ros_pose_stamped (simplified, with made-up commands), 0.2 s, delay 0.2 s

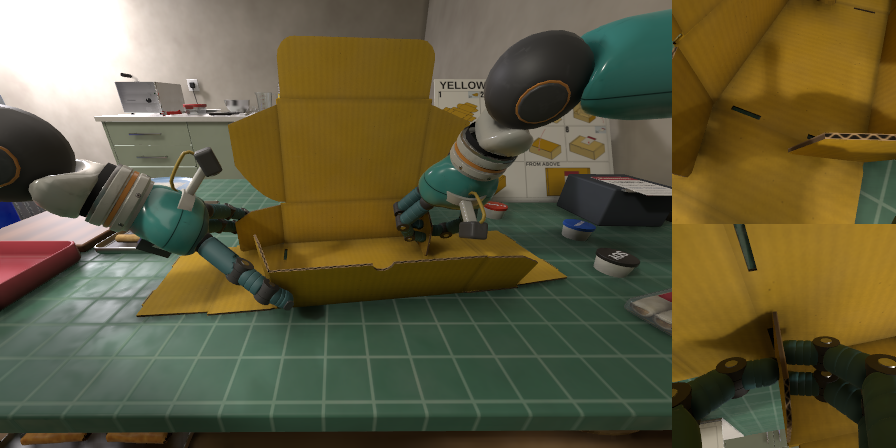R 551 -134 27, 48 13 -87, -4 99 13, 0, tips 0 -11 127, 12 4 130, -12 5 129. L 481 91 33, 38 -68 -63, -89 -46 -3, 126, tips 0 94 132, 12 -95 134, -12 -97 133. Base. Head 0 26. Camera 193 0 217, 90 0 -43, 0 -100 0
right_pose: {position: {x: 0.5511, y: -0.1341, z: 0.0275}, orientation: {x: -0.002, y: 0.966, z: 0.069, w: 0.250}}
right_gripper: {position: 0.0000}
right_thumb: {thumb_x: 0.0000, thumb_y: -0.0106, thumb_z: 0.1268}
right_index: {index_x: 0.0115, index_y: 0.0043, index_z: 0.1304}
right_middle: {middle_x: -0.0115, middle_y: 0.0050, middle_z: 0.1290}
left_pose: {position: {x: 0.4814, y: 0.0912, z: 0.0332}, orientation: {x: 0.768, y: -0.473, z: 0.376, w: 0.212}}
left_gripper: {position: 0.1261}
left_thumb: {thumb_x: 0.0000, thumb_y: 0.0943, thumb_z: 0.1322}
left_index: {index_x: 0.0115, index_y: -0.0955, index_z: 0.1335}
left_middle: {middle_x: -0.0115, middle_y: -0.0969, middle_z: 0.1329}
base: {forward: 0.0000, left: 0.0000, turn_left: 0.000}
head: {pan: 0.000, tilt: 0.449}

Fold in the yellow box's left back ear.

right_pose: {position: {x: 0.5495, y: -0.1350, z: 0.0142}, orientation: {x: 0.001, y: 0.968, z: 0.071, w: 0.243}}
right_thumb: {thumb_x: 0.0000, thumb_y: 0.0073, thumb_z: 0.1160}
right_index: {index_x: 0.0115, index_y: -0.0105, index_z: 0.1206}
right_middle: {middle_x: -0.0115, middle_y: -0.0099, middle_z: 0.1209}
left_pose: {position: {x: 0.4761, y: 0.0907, z: 0.0359}, orientation: {x: 0.770, y: -0.469, z: 0.376, w: 0.214}}
left_thumb: {thumb_x: 0.0000, thumb_y: 0.0913, thumb_z: 0.1342}
left_index: {index_x: 0.0115, index_y: -0.0937, index_z: 0.1343}
left_middle: {middle_x: -0.0115, middle_y: -0.0947, middle_z: 0.1340}
base: {forward: -0.0002, left: 0.0000, turn_left: 0.000}
head: {pan: 0.002, tilt: 0.448}
